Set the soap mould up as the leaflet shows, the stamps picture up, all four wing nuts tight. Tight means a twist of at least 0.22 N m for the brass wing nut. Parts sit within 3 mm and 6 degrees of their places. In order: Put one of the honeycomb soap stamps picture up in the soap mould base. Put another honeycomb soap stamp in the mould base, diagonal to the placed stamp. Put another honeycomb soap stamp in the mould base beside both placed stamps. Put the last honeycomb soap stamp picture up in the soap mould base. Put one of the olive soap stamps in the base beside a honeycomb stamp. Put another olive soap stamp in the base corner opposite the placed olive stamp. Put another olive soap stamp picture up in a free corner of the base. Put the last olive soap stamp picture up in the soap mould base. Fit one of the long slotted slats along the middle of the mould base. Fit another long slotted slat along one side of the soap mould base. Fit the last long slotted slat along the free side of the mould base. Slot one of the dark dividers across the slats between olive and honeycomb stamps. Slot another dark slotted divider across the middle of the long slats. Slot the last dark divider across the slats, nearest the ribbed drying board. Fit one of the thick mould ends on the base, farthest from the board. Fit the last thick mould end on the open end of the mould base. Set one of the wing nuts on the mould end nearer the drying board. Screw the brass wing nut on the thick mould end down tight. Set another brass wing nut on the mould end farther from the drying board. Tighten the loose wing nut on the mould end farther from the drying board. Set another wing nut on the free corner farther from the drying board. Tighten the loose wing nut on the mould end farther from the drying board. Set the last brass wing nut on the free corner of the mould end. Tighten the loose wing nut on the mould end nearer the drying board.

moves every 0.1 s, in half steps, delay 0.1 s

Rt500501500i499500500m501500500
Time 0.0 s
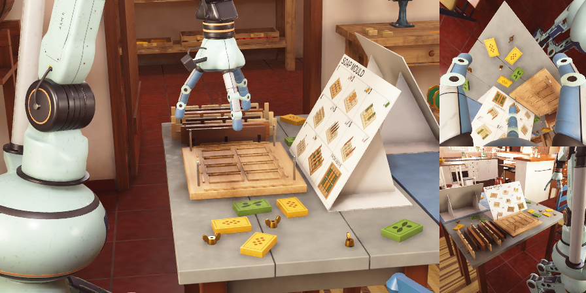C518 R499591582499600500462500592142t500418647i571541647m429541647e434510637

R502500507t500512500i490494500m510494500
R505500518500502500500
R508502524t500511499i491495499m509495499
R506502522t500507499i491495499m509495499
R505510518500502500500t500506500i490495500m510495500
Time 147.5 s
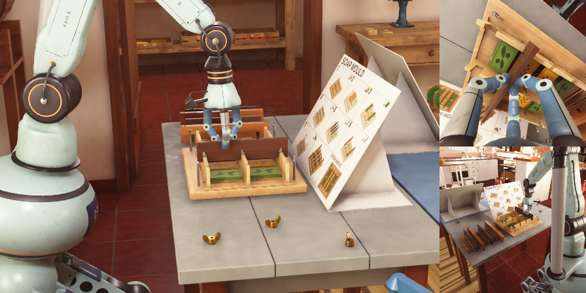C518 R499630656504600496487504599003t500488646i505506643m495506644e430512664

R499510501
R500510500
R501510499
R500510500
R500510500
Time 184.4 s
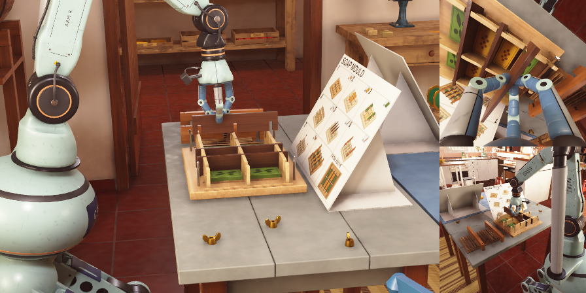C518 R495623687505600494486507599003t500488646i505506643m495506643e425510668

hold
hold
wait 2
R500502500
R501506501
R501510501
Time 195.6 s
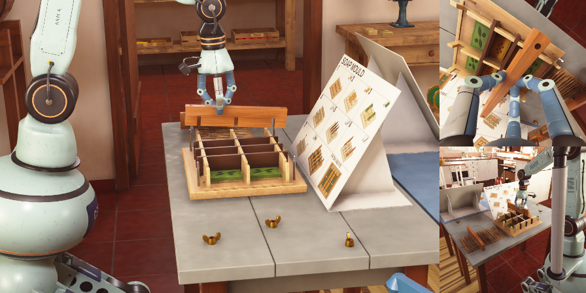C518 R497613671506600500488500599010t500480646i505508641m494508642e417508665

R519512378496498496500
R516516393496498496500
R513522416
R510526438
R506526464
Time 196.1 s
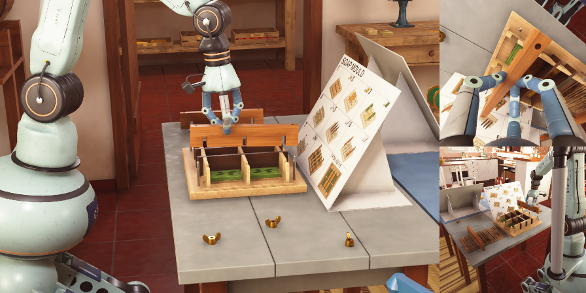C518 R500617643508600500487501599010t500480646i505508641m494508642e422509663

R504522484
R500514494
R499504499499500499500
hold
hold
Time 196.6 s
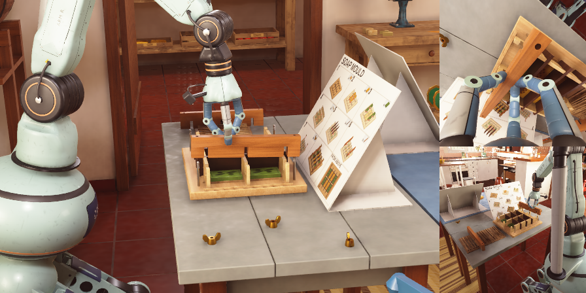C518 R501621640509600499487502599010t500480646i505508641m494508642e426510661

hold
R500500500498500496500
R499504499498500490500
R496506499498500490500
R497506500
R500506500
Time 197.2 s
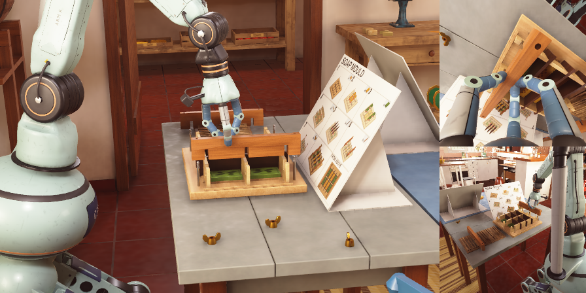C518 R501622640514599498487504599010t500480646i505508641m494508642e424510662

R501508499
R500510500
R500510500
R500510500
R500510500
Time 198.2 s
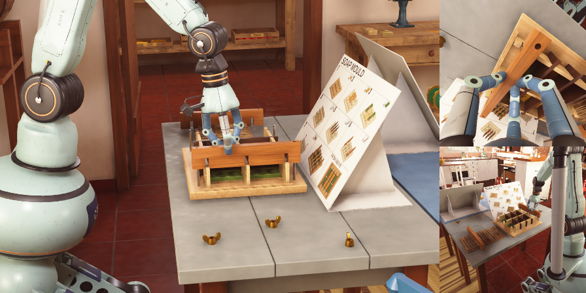C518 R501628640514599498487504599010t500480646i505508641m494508642e427511661

R500512500
R497510500
R497508500
R500510500
R500510500
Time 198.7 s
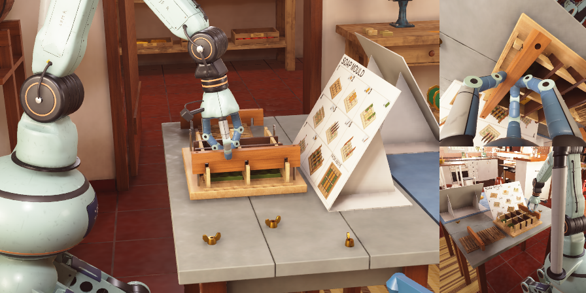C518 R501630640514599498487504599010t500480646i505508641m494508642e429511661

R500510500
R500510500
R500510500
R500510500
R500510500
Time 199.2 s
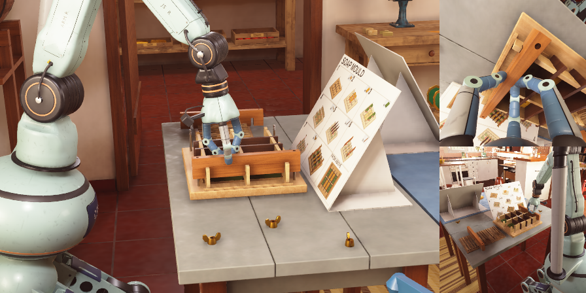C518 R501633640514599498487504599010t500480646i505508641m494508642e431512660

R500508500
R500508500
R500510500
R500510500
R500510500
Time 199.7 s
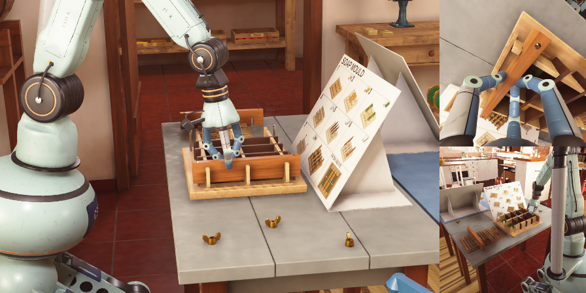C518 R501636640514599498487504599010t500480646i505508641m494508642e433513660

R499510499
R499510499
R500506500
hold
hold
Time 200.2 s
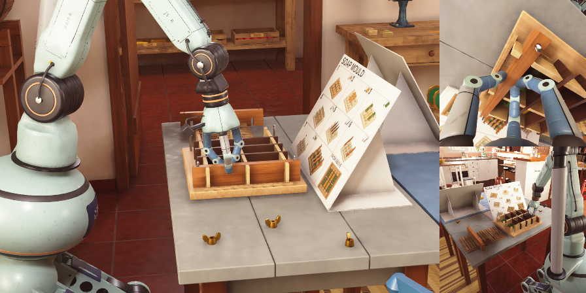C518 R501639640514599498487504599010t500480646i505508641m494508642e435514659

Rt500512495i493493495m508493495
Rt500499500i499500500m501500500
Rt500498500i502501500m498501500
Rt500496500i503502500m497502500
Rt500496500i503502500m497502500
Rm497501500
Rt500500499i502501500
Rt500501500i506501502m494501502
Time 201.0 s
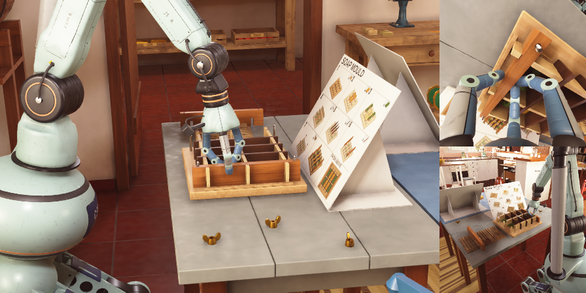C518 R501639640514599498487504599019t500475647i508511642m491511643e435514659

Ri509501503m492501503
Ri510501504m491501503
Rt500499500i508501503
Rm496501502
Rm497501501
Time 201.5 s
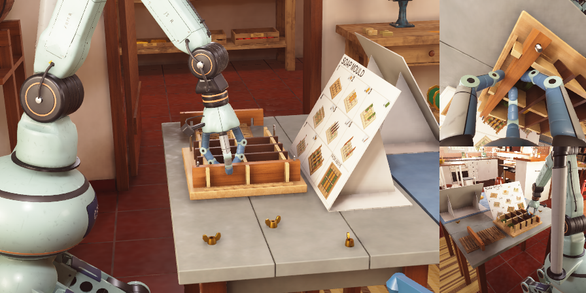C518 R501639640514599498487504599030t500475647i519512646m481512646e435514659

R500490500t500498500i504501501m496502501
R499474501i505502501m497501500
R498464514i503501500
R495466537
R493472565501500501500
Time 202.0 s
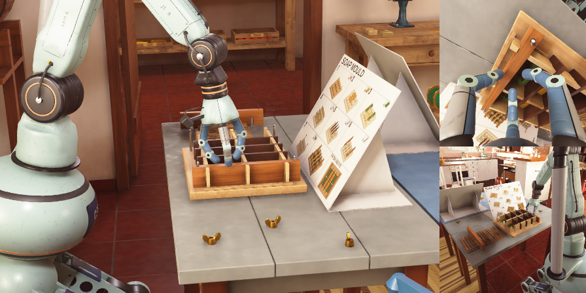C518 R500633642514599498487504599038t500473647i524514647m477513647e431512660

R487480592502500504500
R485484612
R485488621502502504500
R485492626503502506500
R486496628503502506500
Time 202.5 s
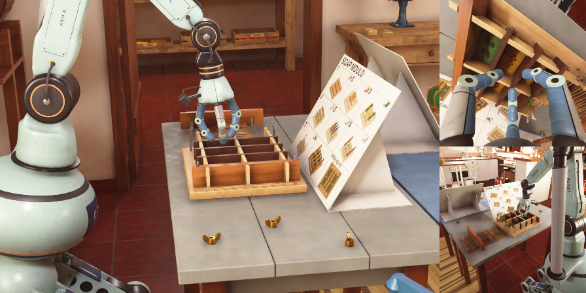C518 R497628669511599497488504599038t500473647i524513646m477513647e424510665

R485498629503502506500
R484500631503502506500
R483502628503502506500
R485502629503502506500
R485502629506502506500
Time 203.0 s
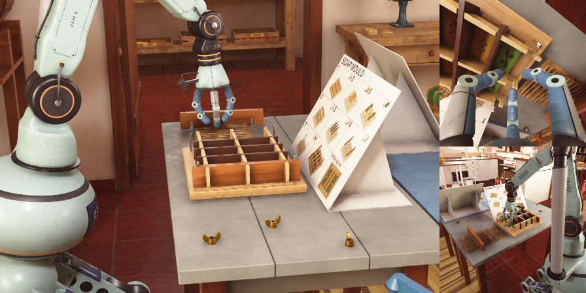C518 R493628703507600497490503599038t500473647i524513646m477513647e428511671

R484502631504500507500
R485502626503500506500
R485504629503502506500
R483506625
R483508625504502504500
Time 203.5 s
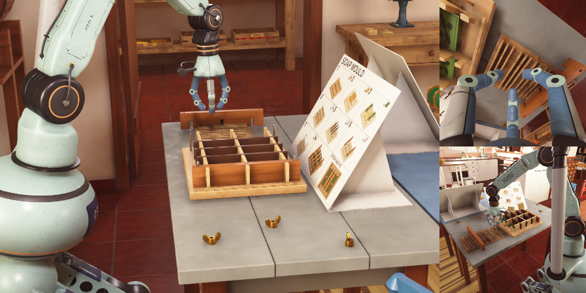C518 R489628738503600499491502600038t500473647i524513646m477513647e436517685

R486510616
R488514602502500504500
R490518587
R492520567
R494520544
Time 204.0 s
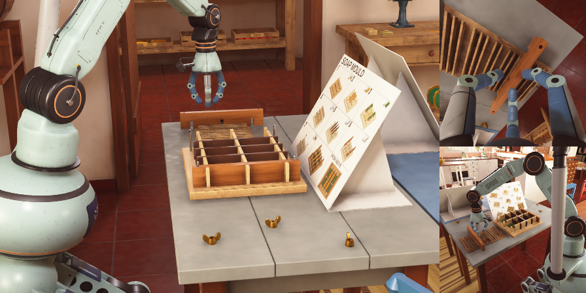C518 R486632766500600499492501600038t500473647i524513646m477513647e441527702

R499520521
R500516508
hold
R499502499
hold
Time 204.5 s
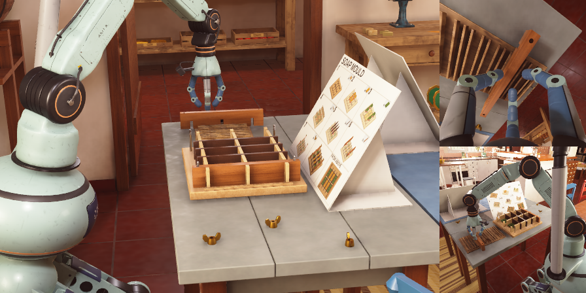C518 R485636770500600500492500600038t500473647i524513646m477513647e443531707

hold
hold
R501506499500502500500
R501510499
R501514499
R501518499
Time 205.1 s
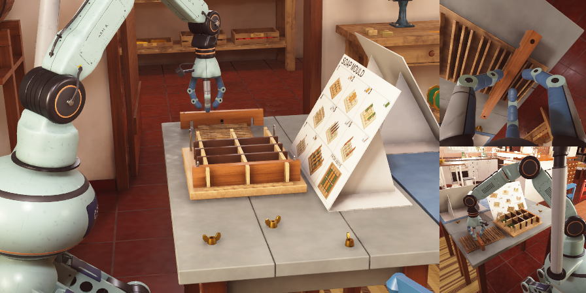C518 R485637770500600500493500600038t500473647i524513646m477513647e443531707

R500518500
R500518500
R500514500t500505498i494497498m506497498
R500512500t500504500i496498500m503498500
Rt500506498i492496497m508495497
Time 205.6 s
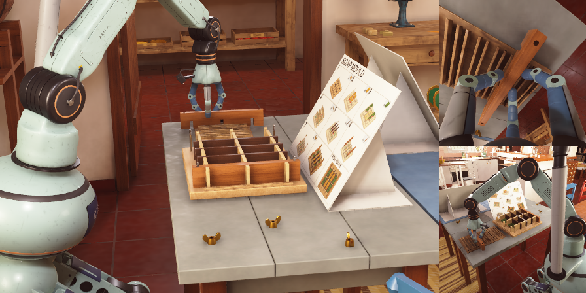C518 R485641770500600500493500600033t500475646i521512646m479512646e444533708

R500504500t500502501i499499501m502499501
Rt500505501i497498501m504498501
Rt500507497i492495496m509495496
Rt500516492i481489488m519488488
Rt500520488i476485483m524484482
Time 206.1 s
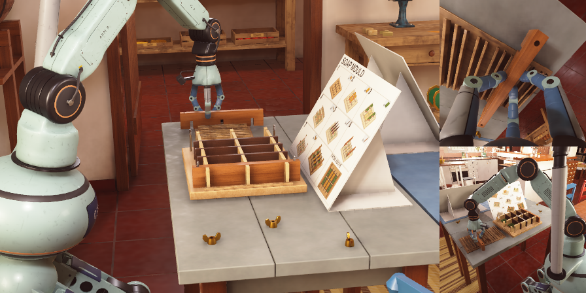C518 R485642770500600500493500600021t500480646i515510645m486510645e445533708

Ri483487488m516486487
Rt500524487i490486493m510486492
R500496500i492486494m509486493
R500492500i492485493m509485492
R500484500i492484492m508484491
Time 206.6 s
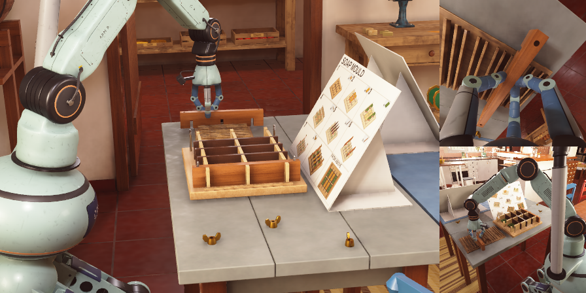C518 R485642770500600500493500600011t500480645i506508641m494508642e445533708

R500476500
R500466500t500523488i493484492m508484491
R500458500
R500456500t500522489i486487489m515487488
R500460500
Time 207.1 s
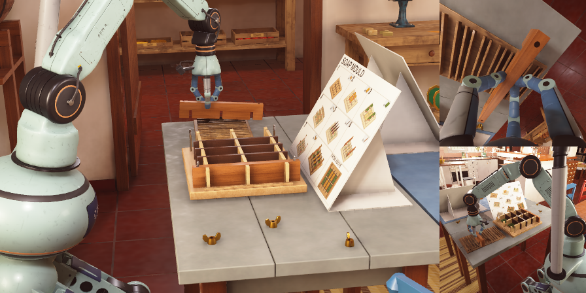C518 R486634770500600500493500600010t500480646i506508641m494508642e443530706

R500470500
R500478500
Rt500522488
hold
hold
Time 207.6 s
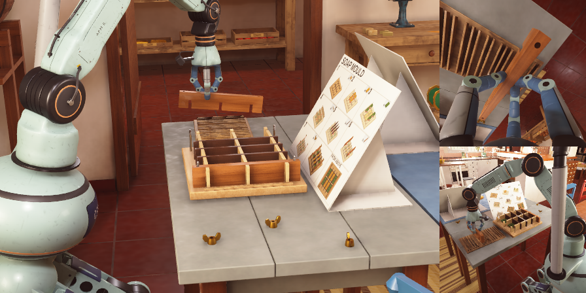C518 R486628770500600500493500600010t500480646i505508641m494508642e441528704

R500480497
R500460492
R502454480
R503456467500498497500
R504462452
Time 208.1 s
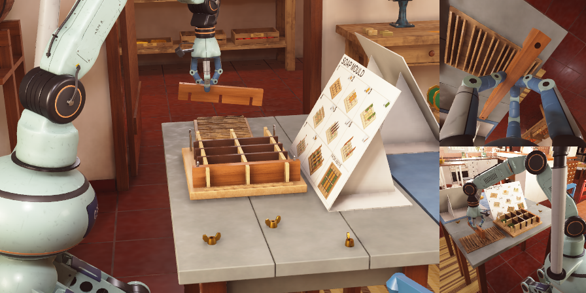C518 R486620767500600500493500600010t500480646i505508641m494508642e440526701

R508468436498498496500
R511476419498498496500
R512480401498498493500
R513488385498496493500
R515494379498496493500
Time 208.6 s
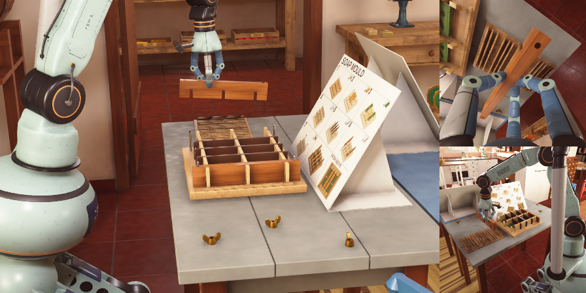C518 R488613745505600500490501600010t500480646i505508641m494508642e434517687

R517500378496496493500
R514506381496498493500
R511512395497498494500
R512516409497498494500
R510522432
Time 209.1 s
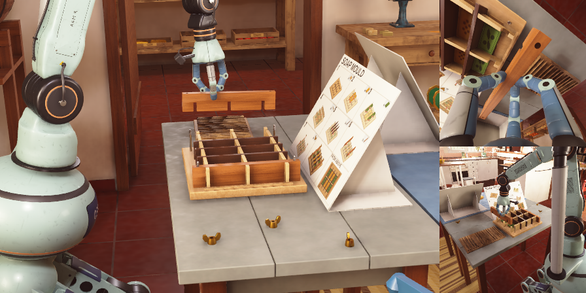C518 R492615714510599499487503599010t500480646i505508641m494508642e424510672

R506526450497500497500
R504526473
R501522490
R500514497
hold
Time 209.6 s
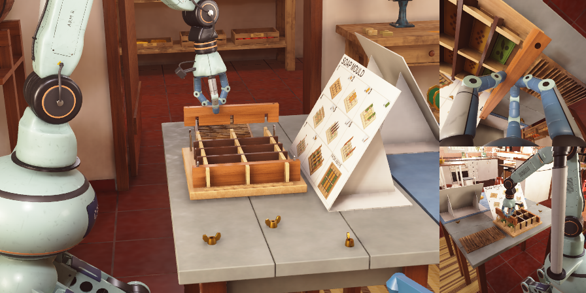C518 R493621705512599498487504599010t500480646i505508641m494508642e423510670

hold
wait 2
R501502499
R501506499500500497500
R501508499
R501510499501500499500
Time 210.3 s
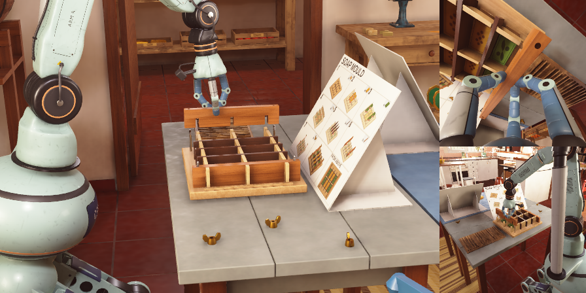C518 R493622705512599497487504599010t500480646i505508641m494508642e424510670

R500510500
R500510500
R500510500
R499510499
R500510500
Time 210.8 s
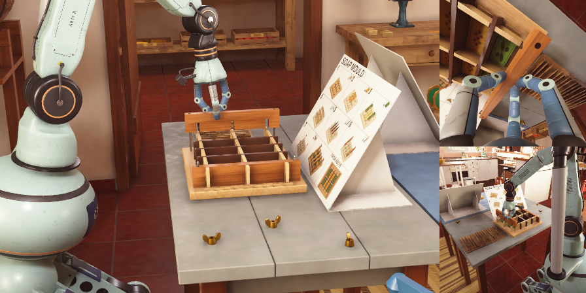C518 R493625705513599498487504599010t500480646i505508641m494508642e425510671

R500510500
R500510500
R500508500
R500508500
R500510500
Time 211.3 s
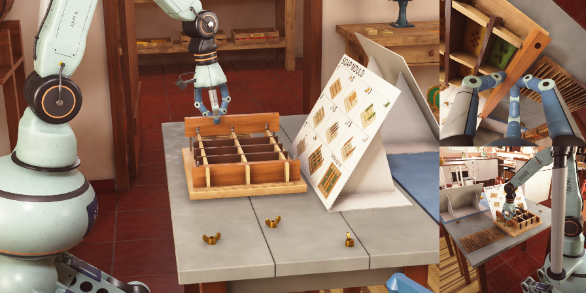C518 R493628705513599498487504599010t500480646i505508641m494508642e427511671

R500510500
R500510500
R500510500
R500510500
R499510499
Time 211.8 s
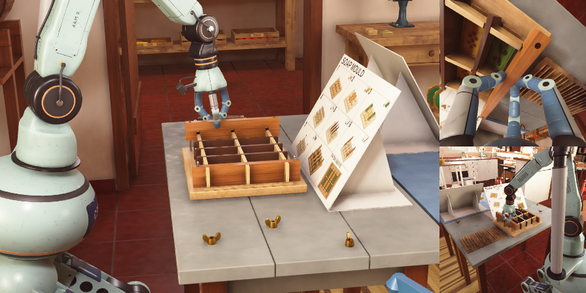C518 R493631705513599498487504599010t500480646i505508641m494508642e429512672

R499510499
R500510500
R500510500
R500508500
R500508500
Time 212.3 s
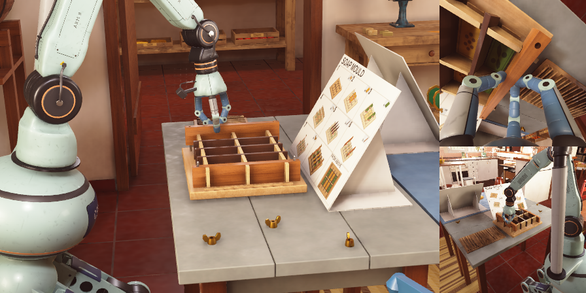C518 R493634705513599498487504599010t500480646i505508641m494508642e430513673

R500510500
R500510500
R500510500
R500510500
R500510500
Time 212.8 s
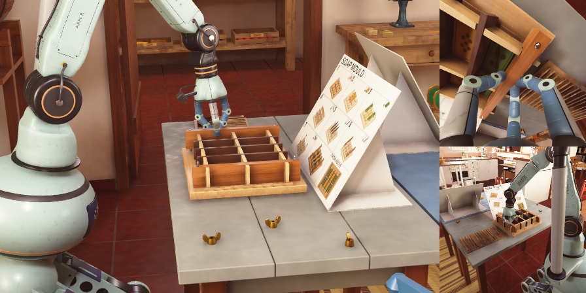C518 R493637705513599498487504599010t500480646i505508641m494508642e432513674

R500508500
R500506500
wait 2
Rt500517492i490490492m511490491
Rt500506498i496497498m504496498
Rt500499500i501500500m499500500
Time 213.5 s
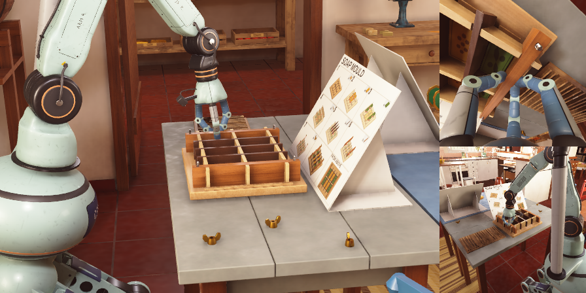C518 R493639705513599498487504599010t500480646i505508641m494508642e433514675

Rt500497500i503502500m497502500
Rt500497500i503502500m497502500
hold
hold
Rt500501499
